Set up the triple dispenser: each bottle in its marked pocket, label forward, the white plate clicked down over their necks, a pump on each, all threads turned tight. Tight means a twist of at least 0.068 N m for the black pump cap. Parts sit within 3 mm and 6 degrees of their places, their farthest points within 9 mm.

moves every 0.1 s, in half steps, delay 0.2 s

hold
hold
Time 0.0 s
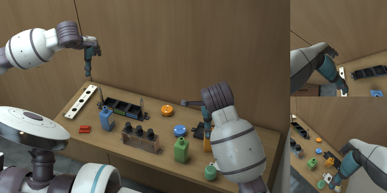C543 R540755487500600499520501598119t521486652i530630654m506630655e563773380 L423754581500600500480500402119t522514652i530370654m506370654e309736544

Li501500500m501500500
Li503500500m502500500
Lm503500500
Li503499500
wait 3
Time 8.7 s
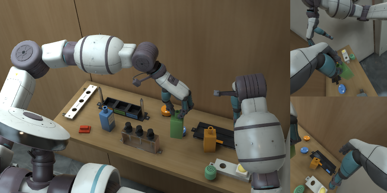C543 R566755497500600500520500598119t521486652i530630654m506630655e564770382 L509757504500600500405500531010t522456653i534425654m509427654e375712537

L472500529500462500500e462484500
L472500531500462500500e468500506
L472500531500462500500e471508509
L473500533500462500500e475506508
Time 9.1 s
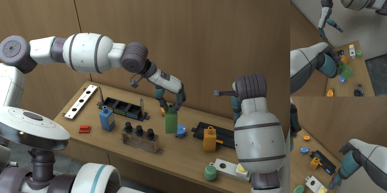C543 R566755497500600500520500598119t521486652i530630654m506630655e564770382 L503757511500600500400500502010t522456653i534425654m509427654e366706536

L474500530501462502500e481506507
L474498530501462502500e482494500
L474498530503462501500e483498501
L474500530503462501500e486506504
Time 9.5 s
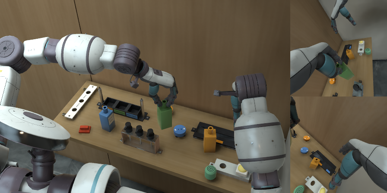C543 R566755497500600500520500598119t521486652i530630654m506630655e564770382 L498757518500600499404500474010t522456653i534425654m509427654e360708538

L472500531500462500500
L472500531500462500500e488490497
L474498530501462502500e495506504
L474500530501462502500e499506503
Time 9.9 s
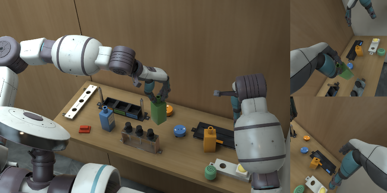C543 R566755497500600500520500598119t521486652i530630654m506630655e564770382 L492757524501600500415500447010t522456653i534425654m509427654e357708538

L475502532501462502500e499488494
L474500530501464502500e497476488
L473500528501464502500e502498499
L472500529501462502500e506518508
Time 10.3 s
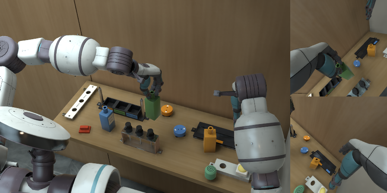C543 R566755497500600500520500598119t521486652i530630654m506630655e564770382 L486757531501600500434500425010t522456653i534425654m509427654e355707538

L473500533501462502500
L475500532501462502500
L474498530501462502500
L474500530501462502500
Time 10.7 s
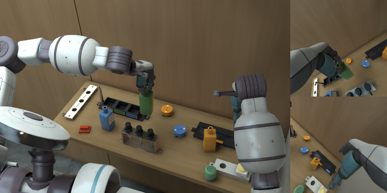C543 R566755497500600500520500598119t521486652i530630654m506630655e564770382 L480757538500600500457500410010t522456653i534425654m509427654e355708539

L474500530501462502500e507486492
L472500531501462502500e506482490
L473500533500462500500e506484490
L474500530500462500500
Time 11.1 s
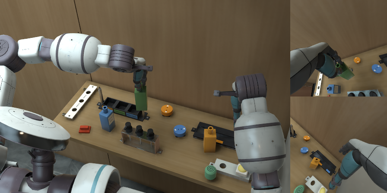C543 R566755497500600500520500598119t521486652i530630654m506630655e564770382 L474757544500600500485500401010t522456653i534425654m509427654e356705537

L474500530501462502500
L473498533501462502500
L473500533501462502500e512488492
L472500531501462502500e511478486
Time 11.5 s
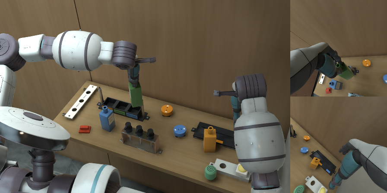C543 R566755497500600500520500598119t521486652i530630654m506630655e564770382 L468757551501600500514499401010t522456653i534425654m509427654e357703536

L474498530500462500500e509480487
L474498530500462500500
L472500531501462502500
L473500533501462502500t500486495
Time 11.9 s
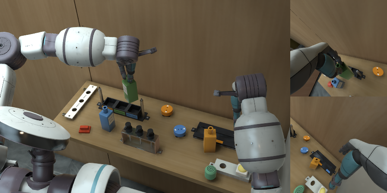C543 R566755497500600500520500598119t521486652i530630654m506630655e564770382 L462757558501600500542499409010t522456653i534425654m509427654e359700534

L475500532500462500500
L472500531500462500500
L472504531501462502500e511502499
L474518530501464502500e512506501
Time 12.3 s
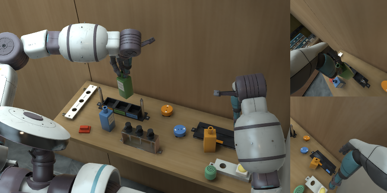C543 R566755497500600500520500598119t521486652i530630654m506630655e564770382 L457757565501600500566499425010t521456653i534425654m509427654e361701534

L478536528500466500500e512512506
L482562522498474501500e506524513
L487574515500482500500e506532517
L492572506501490502500e504536518
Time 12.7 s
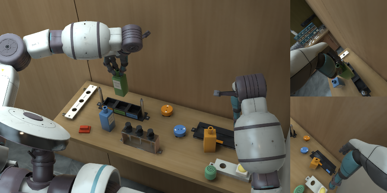C543 R566755497500600500520500598119t521486652i530630654m506630655e564770382 L451761571501600500584499445010t521456653i534425654m509427654e363703535

L497560504e502530514
L500540500500500500500e502520510
L501524497e500510504
L500510500
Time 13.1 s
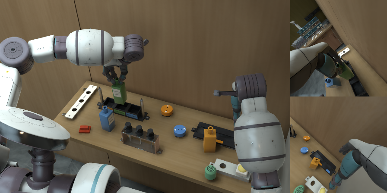C543 R566755497500600500520500598119t521486652i530630654m506630655e564770382 L449776573500600500588500453010t521456653i534425654m509427654e363710539

hold
hold
hold
hold
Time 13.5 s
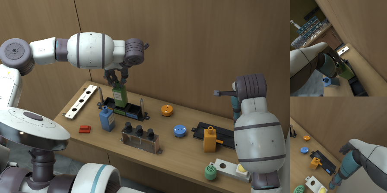C543 R566755497500600500520500598119t521486652i530630654m506630655e564770382 L449779573500600500588500453010t521456653i534425654m509427654e363711539

L501504497501502502500
L503510496502506504500
L505516497503508505500
L505520497503506505500
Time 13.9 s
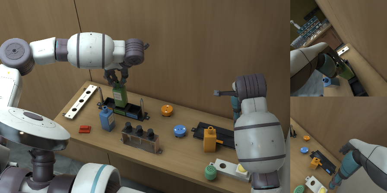C543 R566755497500600500520500598119t521486652i530630654m506630655e564770382 L449780573500600500588500453010t521456653i534425654m509427654e364711539

L504524498502504504500
L500526500
L498528501
L500528500
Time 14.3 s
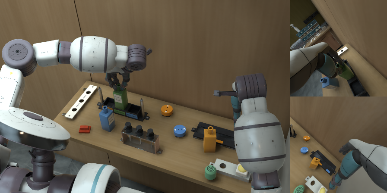C543 R566755497500600500520500598119t521486652i530630654m506630655e564770382 L450784573496600502586504449010t521456653i534425654m509427654e366713540

L500522500t502486496m499507497e499506503
L500516500e498502501
hold
hold
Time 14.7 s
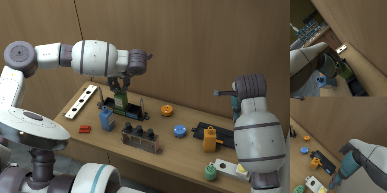C543 R566755497500600500520500598119t521486652i530630654m506630655e564770382 L450790573496600502586504448010t521456653i534425654m509427654e366716541

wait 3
Lt500493498i499504499m500503499
Lt499500500i500501500m500501500
Lt500501500i500499500m500499500
hold
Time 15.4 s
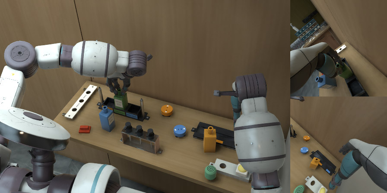C543 R566755497500600500520500598119t521486652i530630654m506630655e564770382 L450791573496600502586504448010t522456653i533425654m508427654e366716541

Lt500500499i500499500m500499500
Lt500501500i500499500m500499500
Lt500505500i500495500m500495500
Lt500511500i500490499m500490499
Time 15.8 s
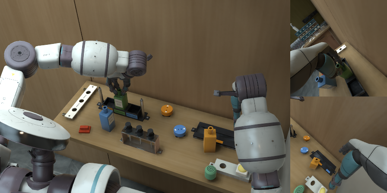C543 R566755497500600500520500598119t521486652i530630654m506630655e564770382 L450791573496600502586504448014t521458653i534423655m508425654e366716541

Lt500511500i500490500m500489500
Li500494500m501493500
Lt500503500i500499500
Li500501500
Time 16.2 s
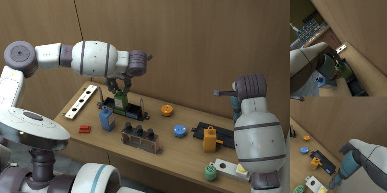C543 R566755497500600500520500598119t521486652i530630654m506630655e564770382 L450791573496600502586504448033t521468653i534414654m508415654e366716541

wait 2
L500494500
L500484500
L497464495
L492442488
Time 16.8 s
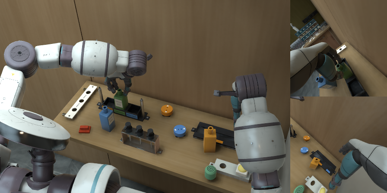C543 R566755497500600500520500598119t521486652i530630654m506630655e564770382 L450790573496600502586504448036t521470653i534414654m509414654e366716541

L480440467499500498500e472462487
L461458437498500496500e451462490
L448480418498500496500e440466491
L445494417496500497500e448448478
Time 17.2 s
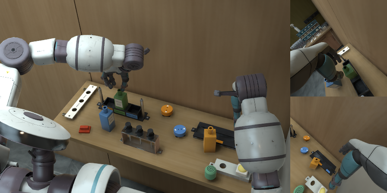C543 R567755497500600500520500598119t521486652i530630654m506630655e564770382 L447779568497600502586503448036t521470653i534414654m509414654e363710539

L453506429e459456479
L465514444497500499500e470482492
L478524464e481502502
L490524483
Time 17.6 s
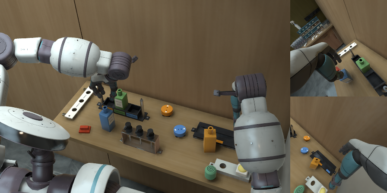C543 R566755497500600500520500598119t521486652i530630654m506630655e564770382 L436778551500600501585501448036t521470653i534414654m509414654e351701535

L496518495
hold
hold
hold
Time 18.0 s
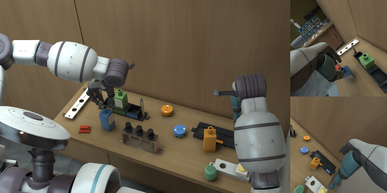C543 R566755497500600500520500598119t521486652i530630654m506630655e564770382 L434782548500600500586500448036t521470653i534414654m509414654e349702536

hold
hold
L502512499
L502524499498502501500
L500536500
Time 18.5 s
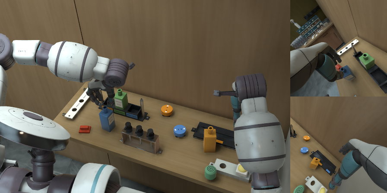C543 R566755497500600500520500598119t521486652i530630654m506630655e564770382 L434782548500600500586500448036t521470653i534414654m509414654e349702536

L500540500
L500534500
L500522500
L500512500
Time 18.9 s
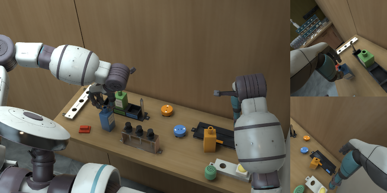C543 R566755497500600500520500598119t521486652i530630654m506630655e564770382 L434789547499600499585500447036t521470653i534414654m509414654e350705538

hold
hold
hold
hold
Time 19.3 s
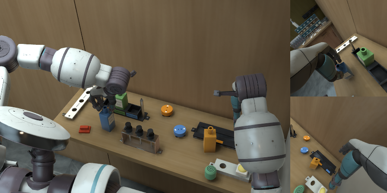C543 R566755497500600500520500598119t521486652i530630654m506630655e564770382 L434792547499600499585500447036t521470653i534414654m509414654e351707539

Lt500497500i500503500m500503500
Lt500496500i500504500m500504500
Lt500496500i500504500m500504500
Lt500496500i500504500m500504500
Lt500497500i500504500m500504500
Lt500497500i500504500m500504500
Lt500497500i500504500m500504500
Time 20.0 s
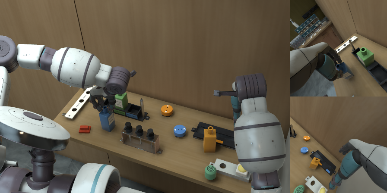C543 R566755497500600500520500598119t521486652i530630654m506630655e564770382 L434792547499600499585500447027t521466653i534419654m509418654e351707539

Lt500497500i500504500m500504500
Lt500497500i500504500m500505500
Lt500496500i500504500m500505500
Li500505500m500505500
